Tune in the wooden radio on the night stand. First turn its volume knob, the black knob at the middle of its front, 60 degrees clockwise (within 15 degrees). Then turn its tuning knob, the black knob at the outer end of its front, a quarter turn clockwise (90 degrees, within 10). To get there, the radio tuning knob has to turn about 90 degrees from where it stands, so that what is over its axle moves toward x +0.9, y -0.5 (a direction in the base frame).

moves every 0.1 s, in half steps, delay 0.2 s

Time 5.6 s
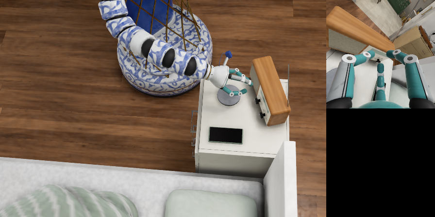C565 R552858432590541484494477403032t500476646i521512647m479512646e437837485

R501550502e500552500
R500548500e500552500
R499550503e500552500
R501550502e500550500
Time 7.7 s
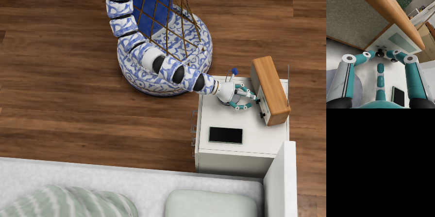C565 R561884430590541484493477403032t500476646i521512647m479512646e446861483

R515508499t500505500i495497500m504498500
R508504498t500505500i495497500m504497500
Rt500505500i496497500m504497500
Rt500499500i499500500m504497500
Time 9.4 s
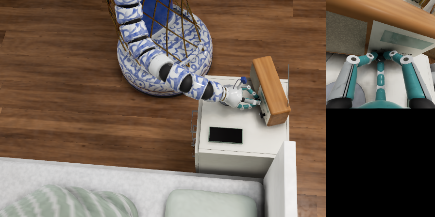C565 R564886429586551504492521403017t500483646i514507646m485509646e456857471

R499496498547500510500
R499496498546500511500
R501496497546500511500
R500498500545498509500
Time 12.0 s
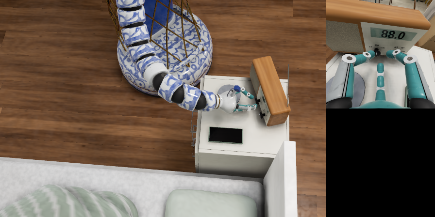C565 R558882424589544510497527404031t500476646i521512647m479512646e451857469

R486498485453504490500
R490502485453504492500
R496502484453506495500
R503504483453506495500
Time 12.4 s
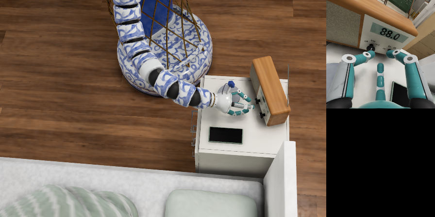C565 R555881421592540497497499400031t500476646i521512647m479512646e447860475

R508504485452506498500
R511506490454506498500
R511504495457508499500
R509504500464506500500
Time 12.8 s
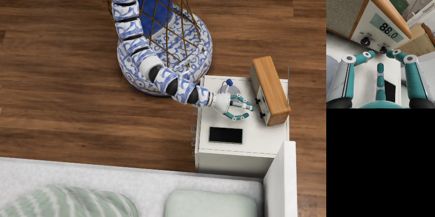C565 R555882417592535485494475403031t500476646i521512647m479512646e447862479

R505502502478506500500
hold
R503498501
hold
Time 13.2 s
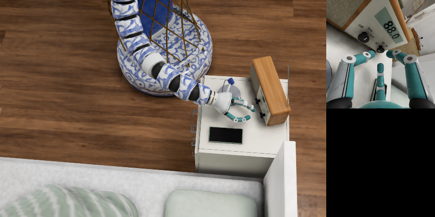C565 R557883416592531475491454411031t500476646i521512647m479512646e447864483

hold
hold
R513502498
R524506495497500499500
R536510491
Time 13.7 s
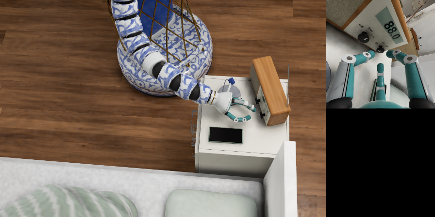C565 R557883416591531474490454412031t500476646i521512647m479512646e448864484

R538512490
R537512493
R531510495t500504501i495497500m504498501
R525504496500500500500
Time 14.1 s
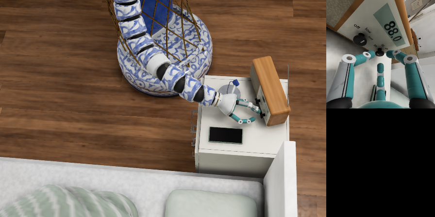C565 R563885414592530473490453413031t500476646i521512647m479512646e454865482

R519502497t500504500m504498500
Rt500506500i495497500m506497500
R504500500t500501500i495497500m506497500
Ri495497500m501500500
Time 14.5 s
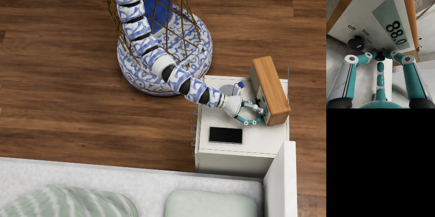C565 R567886413592529474490453412023t500480647i516509647m483510647e458865481

Rt500504498i496498498m504497497
Rt500509497i491496495m509494495
R501500502501500502500t500513495i487493492m515491492
R500498500510500502500t500512495i486492492m515491492
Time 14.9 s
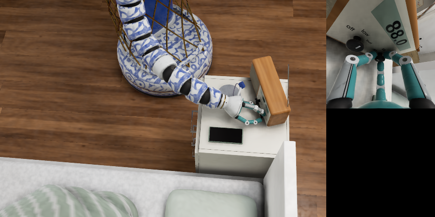C565 R567886413592530474490453412019t500482647i514508647m484509647e458865481

R500498500520500503500t500508496i490495494m511493494e496484475
R500496500532500506500
R500494500540500509500i490496495m509492495
R499494498545500509500t500507497
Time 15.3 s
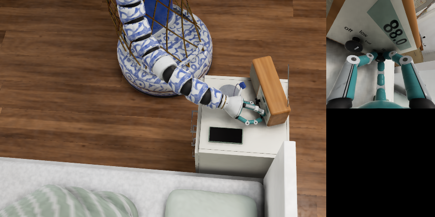C565 R567886413591534477491462408017t500483646i514507646m486510647e458863478

R500496500545500509500t500509496i489495494m511492494
R500496500545500509500t500510495i487494493m512491493
R500496500545498509500t500511495i486494492m514490492
R501494497545498509500m513489492
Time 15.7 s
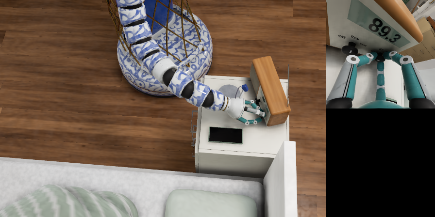C565 R568886413589544487492487401017t500483646i514507646m486510647e459858470

R499494498545498509500
R499496498546500511500i486494493
R499494498546500511500
R501494497545500509500
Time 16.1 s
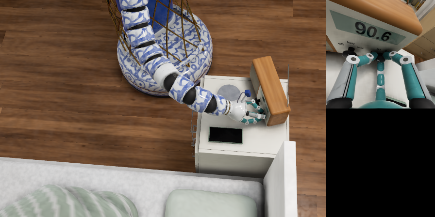C565 R567886412587550501492514401017t500483646i514507646m486509646e463854462

R501496497545500509500
R499496498545500509500
R501496497545500509500
R501496497545500509500
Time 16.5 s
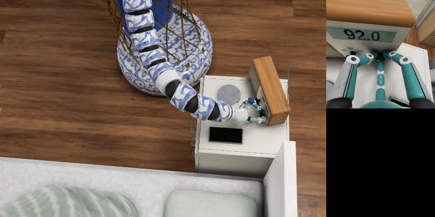C565 R568886412584553515491540409017t500483646i513507646m485509646e467849454

R500496500546500511500
R501496497544500511500
R500496500545500509500
R501496497545500509500
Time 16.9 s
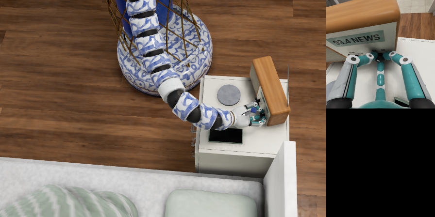C565 R568886412581551530488563423017t500483646i513508646m485509646e471844445

R501498497543500510500
R502498499539500510500
R500496500531500509500
R498496501521500505500
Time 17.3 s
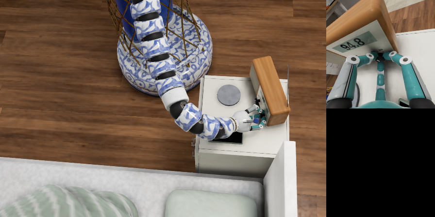C565 R568886412578545543485580442017t500484646i513508646m485509647e476838435

hold
hold
R501496502
hold
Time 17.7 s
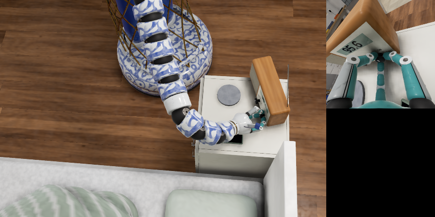C565 R567886412577543547483585450017t500484646i513508646m485509647e478835432

R501496502t500507497i490495495m510491495
Rt500502499i496498498m504497498
R503494501t500499500i501500500m499500500
R500494500t500496500i503501500m498501500
R497492499t500494500i504502500m496502500
R487488493t500492500i507503499m495501499
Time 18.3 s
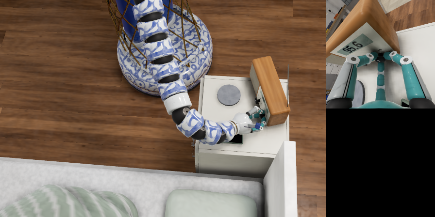C565 R568886412577543547483585450020t500483646i515509647m483511647e478835432

R476484488t500493501i507504500m495501499
R460474478t500484501i515508500m487507500
R447464471i513507500m488507500
R435452465
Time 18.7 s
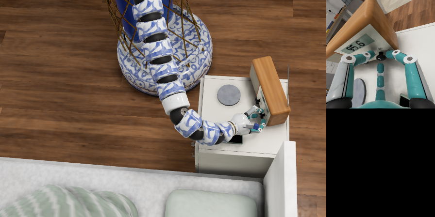C565 R564883409577543547483585450038t500473647i523513647m476513647e475834431

R430444464i505503500
R432440467
R438440471
R454450481
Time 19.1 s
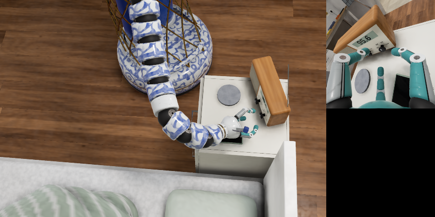C565 R552875403577544546482585450059t500462647i532519646m467519647e466831427

R467460488
R481476494
hold
R498494501
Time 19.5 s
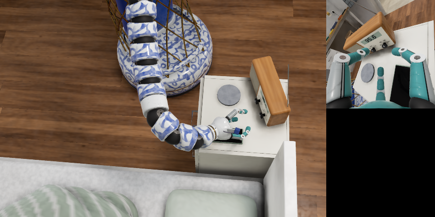C565 R545868400577543546483585450060t500462647i533519647m467519647e460829425

hold
hold
hold
hold
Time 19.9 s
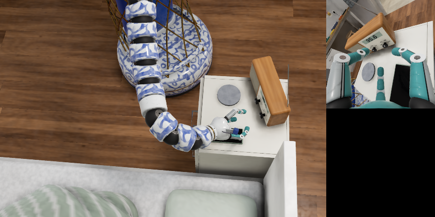C565 R545867400577543547483585450060t500462647i533519647m467519647e460828425

hold
hold
hold
hold
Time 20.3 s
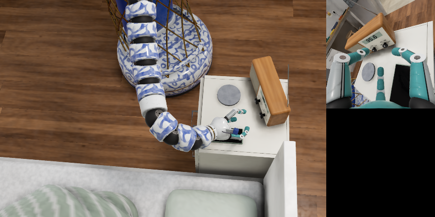C565 R545867400577543547483585450060t500462647i533519647m467519647e460828425

done
